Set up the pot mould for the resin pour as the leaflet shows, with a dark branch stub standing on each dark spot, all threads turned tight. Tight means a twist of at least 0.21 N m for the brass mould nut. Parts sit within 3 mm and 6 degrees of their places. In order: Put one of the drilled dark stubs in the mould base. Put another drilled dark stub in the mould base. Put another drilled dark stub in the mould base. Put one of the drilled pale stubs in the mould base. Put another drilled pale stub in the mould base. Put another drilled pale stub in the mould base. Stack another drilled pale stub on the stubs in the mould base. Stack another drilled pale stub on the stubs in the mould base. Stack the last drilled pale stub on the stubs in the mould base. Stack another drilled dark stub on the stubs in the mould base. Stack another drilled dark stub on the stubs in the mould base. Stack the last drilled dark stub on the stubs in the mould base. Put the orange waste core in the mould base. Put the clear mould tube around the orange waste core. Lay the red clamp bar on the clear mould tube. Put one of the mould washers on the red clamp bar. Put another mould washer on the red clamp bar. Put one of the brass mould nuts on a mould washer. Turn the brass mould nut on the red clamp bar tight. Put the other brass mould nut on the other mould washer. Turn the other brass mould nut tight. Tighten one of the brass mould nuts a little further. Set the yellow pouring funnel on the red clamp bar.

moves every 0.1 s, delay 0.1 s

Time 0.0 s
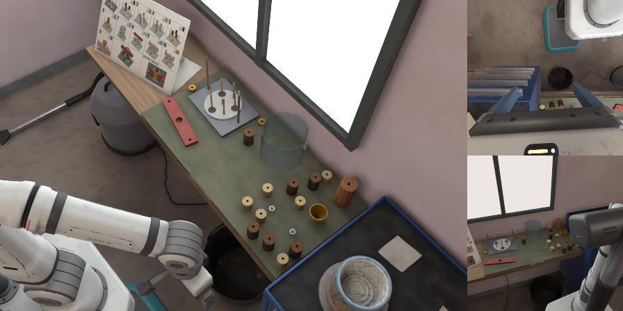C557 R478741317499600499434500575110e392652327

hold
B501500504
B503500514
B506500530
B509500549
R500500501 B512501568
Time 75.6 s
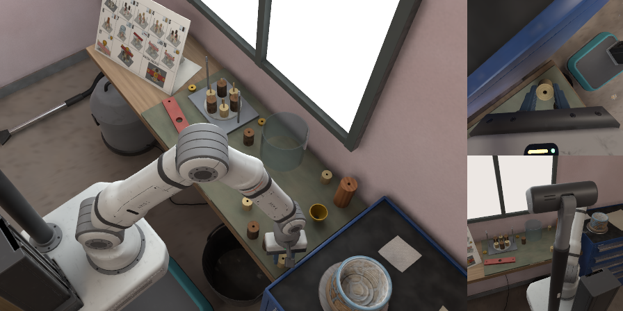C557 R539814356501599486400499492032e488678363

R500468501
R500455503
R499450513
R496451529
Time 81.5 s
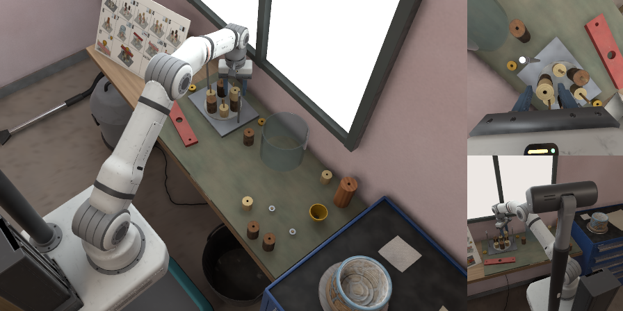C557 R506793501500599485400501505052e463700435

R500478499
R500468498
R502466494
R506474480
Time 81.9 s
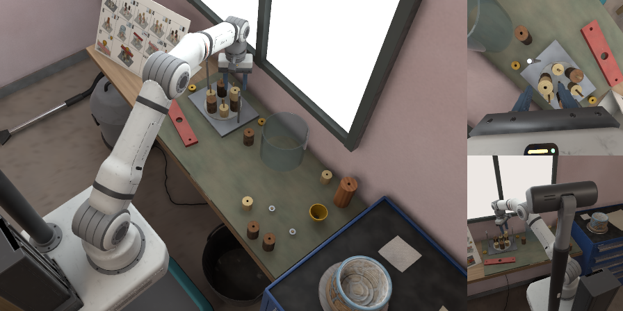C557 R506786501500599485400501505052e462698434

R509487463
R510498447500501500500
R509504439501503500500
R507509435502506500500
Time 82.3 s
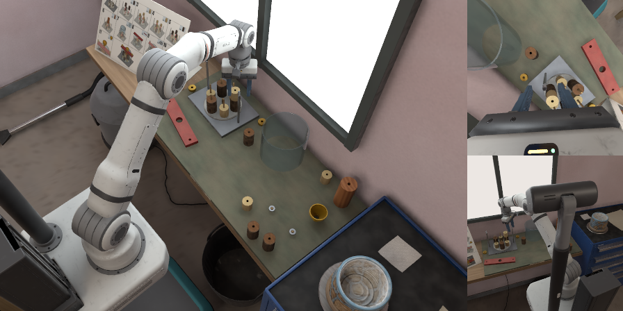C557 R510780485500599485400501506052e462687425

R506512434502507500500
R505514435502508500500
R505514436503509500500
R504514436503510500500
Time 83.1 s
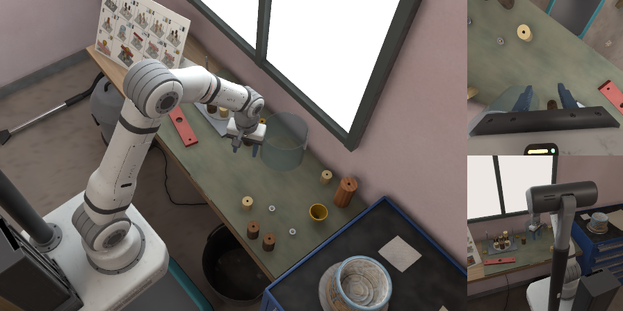C557 R513791433498600495404500529052e462668396

R504517439503509499500
R503517446502508499500
R503517455501506499500
R502514469
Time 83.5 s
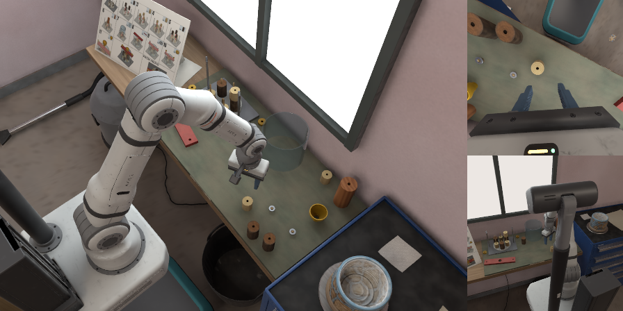C557 R514798410499600499409499541052e465665385

R501510481500502500500
R500505492
R500502497
hold
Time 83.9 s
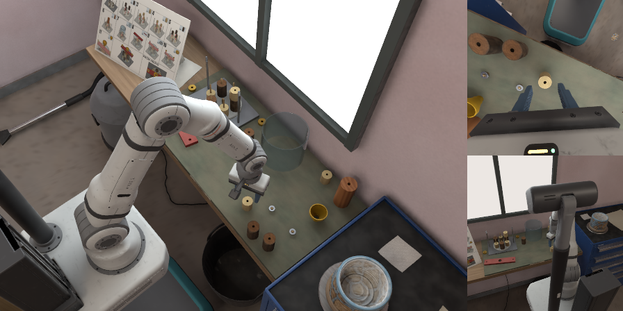C557 R514801403499600500410499543052e467666382

hold
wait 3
R500512500500499499500
R500524501
R500530501
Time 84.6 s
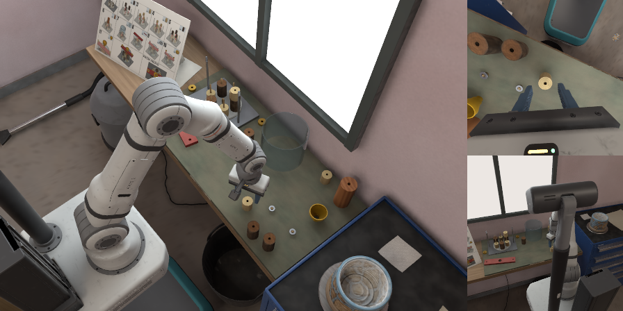C557 R514803403500600499410500543052e468667382

R500526500
R500517499
R500509499
R500503500
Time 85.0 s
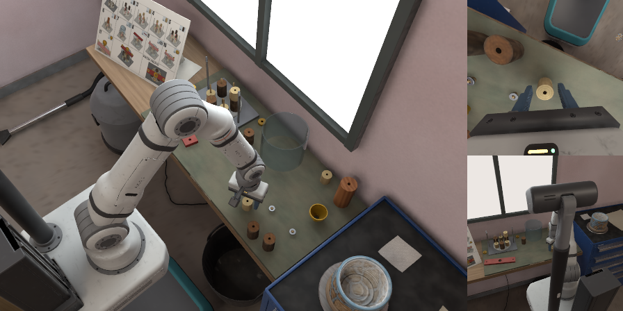C557 R514813403500600499409500542052e475672386

hold
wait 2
R500500500500500500494
hold
hold
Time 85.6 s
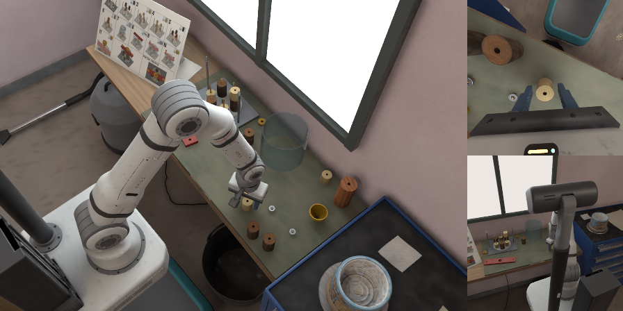C557 R514814403500600499409500542052e476672386

R500500500500500500494
hold
R500500500500500500494
hold
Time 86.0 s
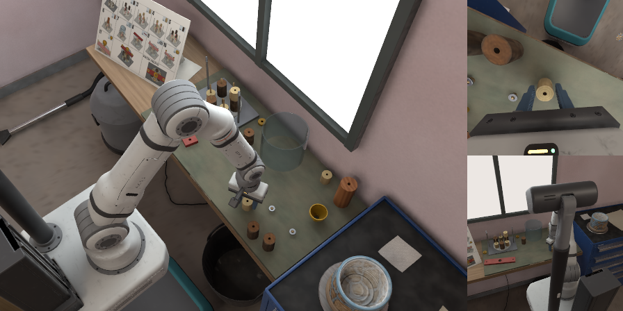C557 R514814403500600499409500542041e476673386

R500499500500500500494
hold
R500500500500500500494
R500500500
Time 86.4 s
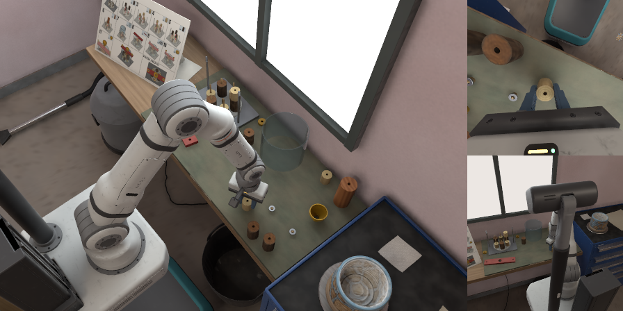C557 R514814403500600499409500542032e476672386

R500500500500500500494
R500498500
R500491502
R499482507
R494475522
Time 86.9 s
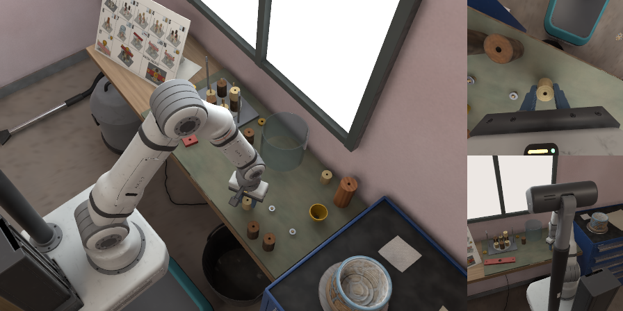C557 R514813403500600499409500542032e475672386

R490473538
R486474552
R483476558
R481477561
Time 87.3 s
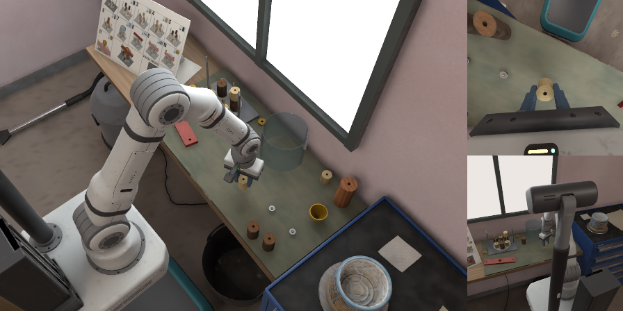C557 R511803416500600499409501542032e466668389

R480478562
R481479562
R480481562
R480482563
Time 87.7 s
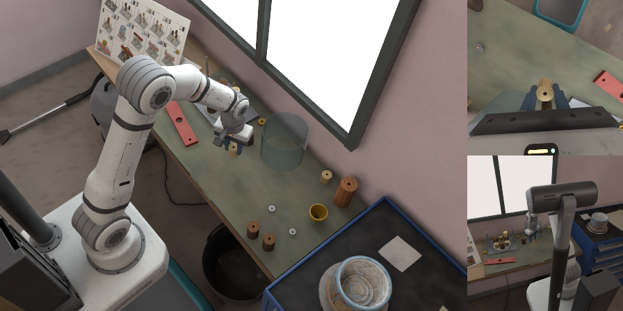C557 R503793444501600498409501542032e459667398

R480483563
R479484563
R479485562
R479487563
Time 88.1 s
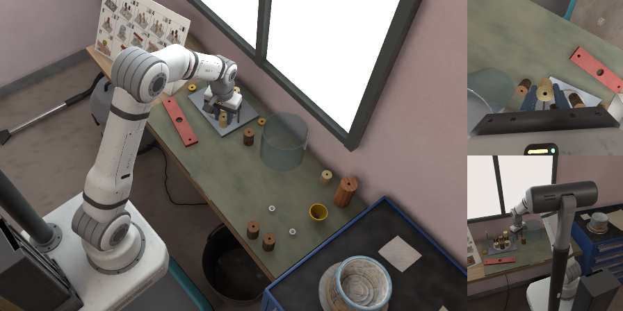C557 R495786469501600498409501542032e454670408

R480489561
R481493555
R484496546
R489502531
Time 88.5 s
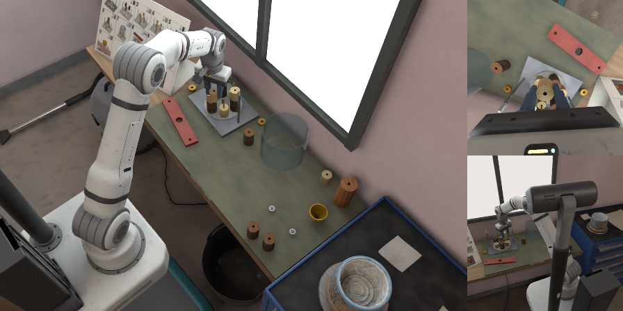C557 R488782493501600498409501542032e451677420

R493506517
R497506506
hold
hold
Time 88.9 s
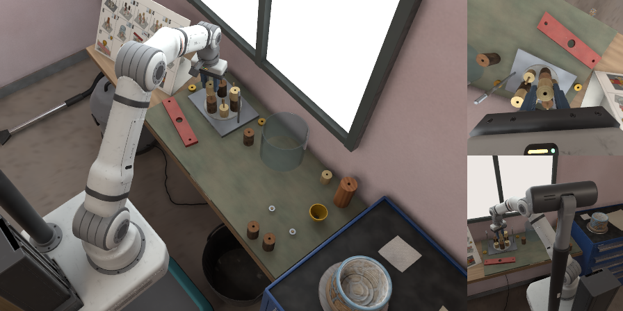C557 R485784499501600499409501542032e450682426

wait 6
R500505500
R500509500
R500512500
R500511500
